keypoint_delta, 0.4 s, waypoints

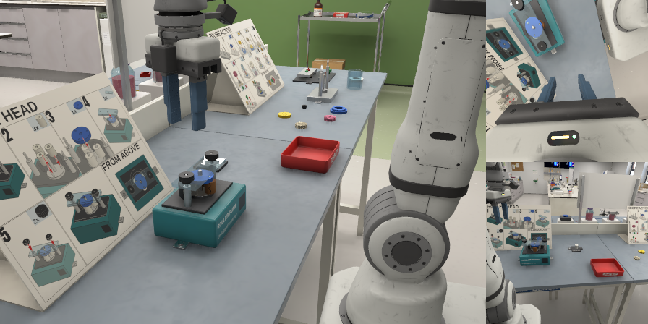R -88 220 682, 0 100 0, 76 0 -65, 43. Camera 484, 0 39 92, 100 1 0

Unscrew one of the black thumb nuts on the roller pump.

R517530554546500522457500479
